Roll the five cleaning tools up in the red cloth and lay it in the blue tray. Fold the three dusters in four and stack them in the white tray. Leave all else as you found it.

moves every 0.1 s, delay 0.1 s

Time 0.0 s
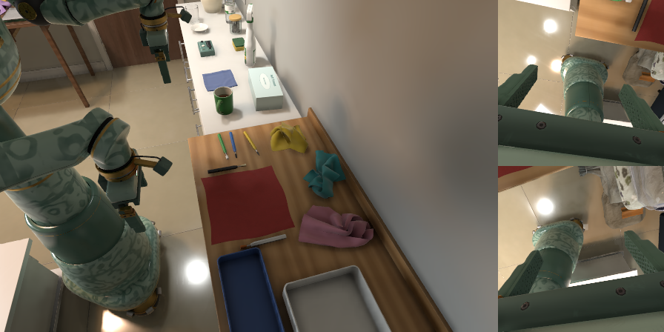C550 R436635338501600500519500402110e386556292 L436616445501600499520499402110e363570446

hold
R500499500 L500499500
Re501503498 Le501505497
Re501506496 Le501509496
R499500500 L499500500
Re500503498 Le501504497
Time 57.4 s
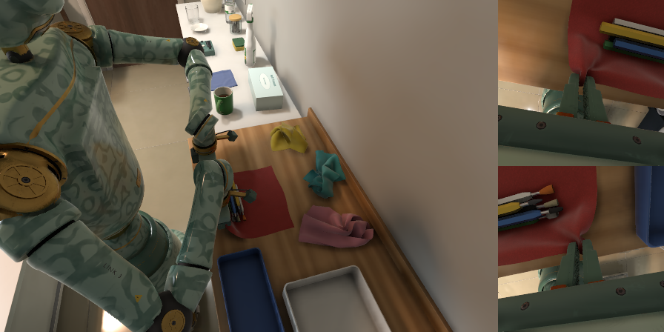C550 R476679350500600500523500403007e459636281 L466679395500600500523500403008e449612464

R510495500 L509495504
R511496500 L509495504
R510496500500500500495e502500504 L510496504
R511496501 L510497504
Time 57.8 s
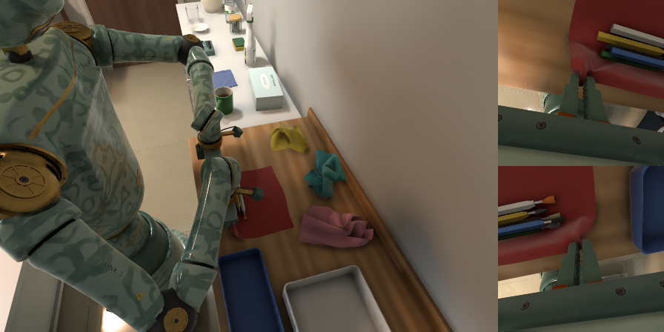C550 R481677350500600500523500403006e461635282 L470677396500600500523500403009e450611465

R512498501 L511498504
R511498501 L511498504
R507498500 L506499503501500500500
hold
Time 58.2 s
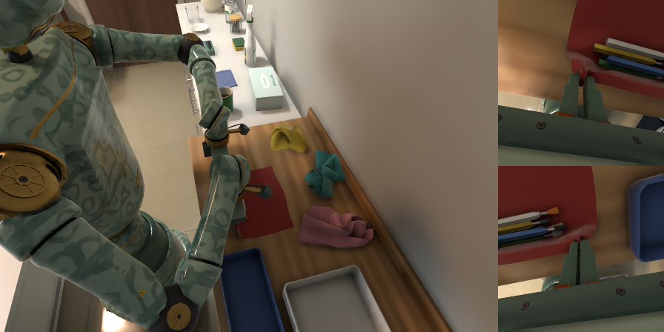C550 R486676351499600500523500403002e463634284 L475676397500600499523499403009e450610465

L500500502
hold
R501500499499500500500
R505501500499500502500 L504502502500500502500
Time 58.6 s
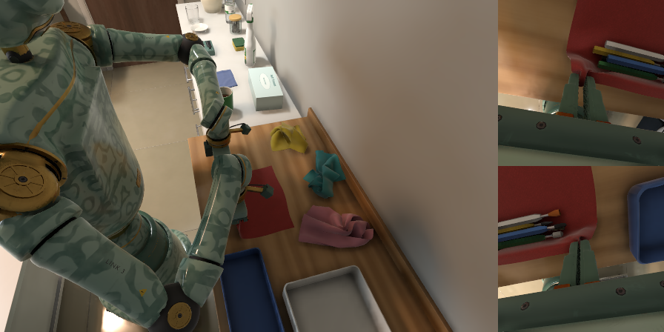C550 R486676351499600500523501403002e463634284 L475676398500600500522500403009e450610465

R509503501498500504500 L509503503500500504500
R511504501498500504500 L511504503500499505500
R511504501498500504500 L511504503500499505500
R510504501498500504500 L510504503499500505500
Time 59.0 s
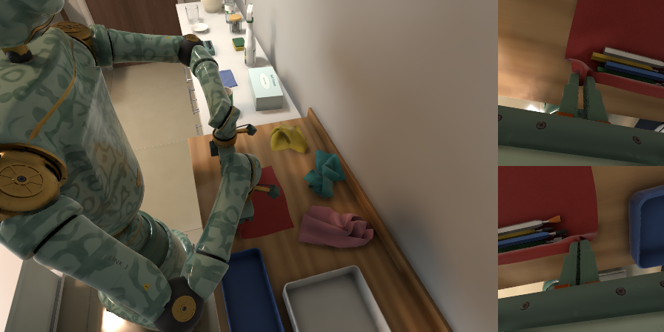C550 R489677352494600499523500403002e464634287 L478677398495600499523500403009e451610463

R509505501498500504500 L509505503499500505500
R509505501498500505500 L509507503500500505500
R509506501498499505500 L509507503500500505500
R509508501498499505500 L508508503500500505500
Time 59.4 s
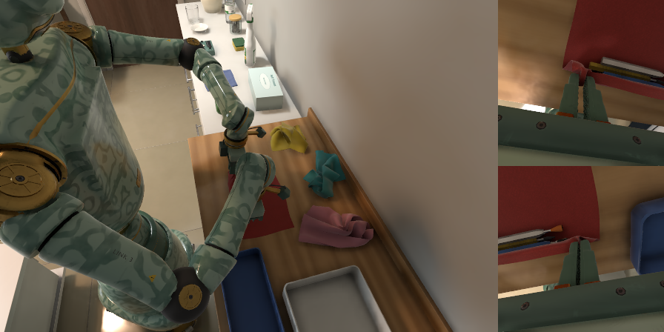C550 R494679353487599497522500403002e467633291 L483679399487599497523500403009e451612460

R508509500498500505500 L507509503499500505500
R506509500498500505500 L505509502499500506500
R504508500498500505500 L504509502499500505500
R503508499498500504500 L502508502500500504500
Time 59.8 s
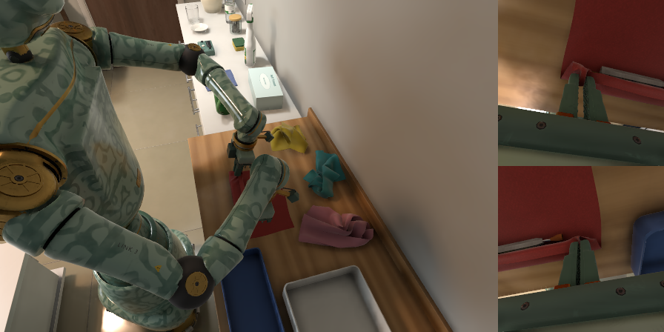C550 R497683354478597495523500403002e468633297 L486683400478598495523500403009e452615456

R502508499499500503500e498505508 L501508502500500504500
R501508499499500503500 L500508501500500504500
R500507498498500503500 L500507501500500503500
R500507499498500503500 L500507501500500503500
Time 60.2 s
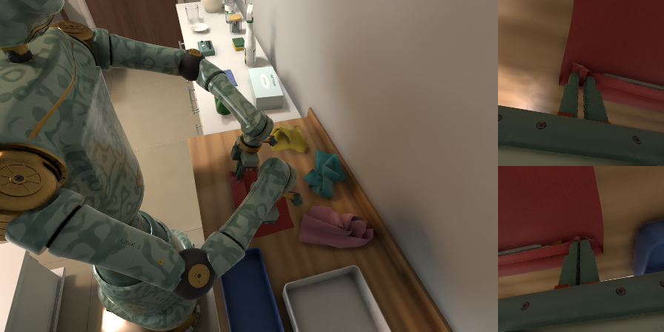C550 R498686354472596494523500403002e468634301 L487686400472596494523500403009e452617453

R500506499499499502500 L499507501500500503500
R500504498499499501500
hold
hold
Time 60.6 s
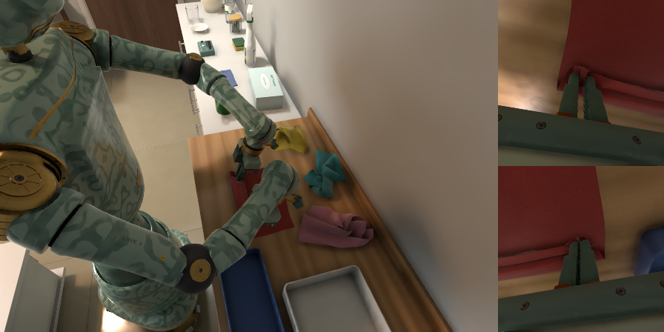C550 R498689354469595492523500403002e469635303 L487688400469595493523500403009e452618450

hold
hold
R500500499 L500502500
R500500500500500500510 L500502500500501501505
R501501500500500500509
